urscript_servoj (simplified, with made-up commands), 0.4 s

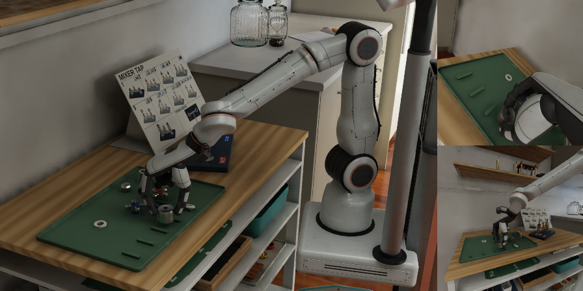R joints -31 -3 122 -42 36 41, 534 235 55, 0 0 -100, 100 7 0, 38, tips 21 37 176, 34 97 178, 9 95 178, -14 57 85, -30 57 77. Torso joints 296. Base. Camera 106 1601 857, 19 -90 -40, -98 -21 1
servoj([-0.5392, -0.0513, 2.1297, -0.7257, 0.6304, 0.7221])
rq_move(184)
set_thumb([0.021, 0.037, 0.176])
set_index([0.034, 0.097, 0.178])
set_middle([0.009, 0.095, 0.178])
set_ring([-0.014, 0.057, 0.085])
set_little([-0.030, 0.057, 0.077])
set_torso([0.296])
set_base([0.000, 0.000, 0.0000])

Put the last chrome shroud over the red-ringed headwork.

servoj([-0.5401, -0.0513, 2.1228, -0.7205, 0.6395, 0.7113])
rq_move(211)
set_thumb([0.022, 0.049, 0.174])
set_index([0.033, 0.089, 0.176])
set_middle([0.009, 0.089, 0.176])
set_ring([-0.014, 0.059, 0.080])
set_little([-0.030, 0.059, 0.073])
set_base([0.000, 0.000, -0.0001])
